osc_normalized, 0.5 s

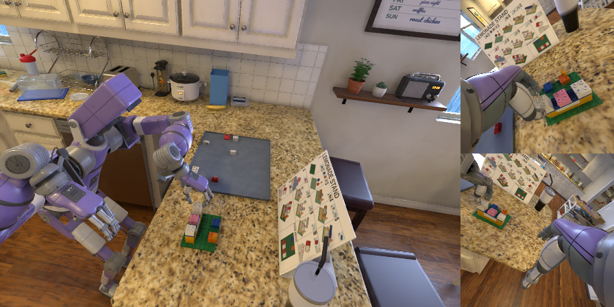R 382 -334 245, 0 0 -100, 100 0 0, 96, tips 15 -12 123, 21 106 124, 4 106 125, -13 107 122. L 563 -63 104, 2 -1 -100, -99 -17 -1, 40, tips 14 -19 124, 23 -73 125, 6 -75 125, -11 -42 59. Base. Camera 781 -641 782, -15 80 -58, 97 24 8

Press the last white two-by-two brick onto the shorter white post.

[0.000, 0.000, 0.000, 0.000, 0.000, 0.000, -1.00, 0.000, 0.000, 0.000, 0.000, 0.000, 0.000, 0.000, 0.000, 0.000, 0.000, 0.000, 0.000, -0.002, 0.426, 0.152, 0.001, -0.001, 0.013, 0.16, 0.005, -0.014, 0.006, 0.000, 0.000, 0.000, 0.000, 0.009, 0.006, 0.005, 0.011, 0.031, 0.000, 0.000, 0.000]
